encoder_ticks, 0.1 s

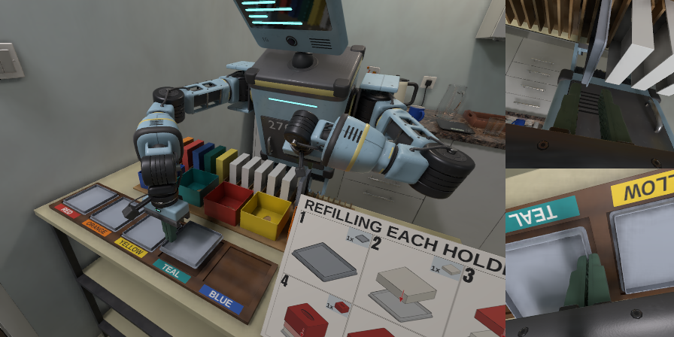R joints 112 20 -102 64 -87 77 45, 617 -145 849, 0 1 -100, 0 -100 -1, 1. L joints 105 33 -80 123 126 -96 95, 254 102 984, -65 -2 -76, 2 -100 0, 22. Torso joints 417. Base. Camera 948 252 1339, -78 -38 -49, -47 88 5
3325,2272,890,2782,1062,2920,2554,1,3246,2425,1134,3446,3477,955,3131,22,417,0,0,2048

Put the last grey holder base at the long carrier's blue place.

3325,2272,890,2781,1062,2920,2554,0,3245,2423,1135,3448,3472,953,3124,22,417,0,0,2048
